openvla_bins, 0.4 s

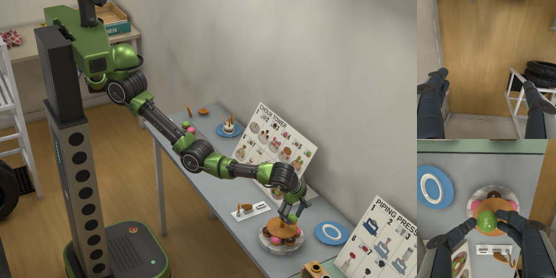R 309 286 1935, 1 83 56, -83 32 -46, 33, tips 0 -26 145, 12 24 147, -12 25 146. L -686 -315 2993, 1 83 55, -88 27 -40, 126, tips 0 75 145, 12 -74 147, -12 -74 147. Base. Camera 1444, -1 -83 -55

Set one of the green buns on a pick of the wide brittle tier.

128 143 138 128 128 128 59 128 128 128 128 128 128 128 128 128 128 128 128 128 128 128 255 128 128 128 128 128 128 128 128 128 128 128 128
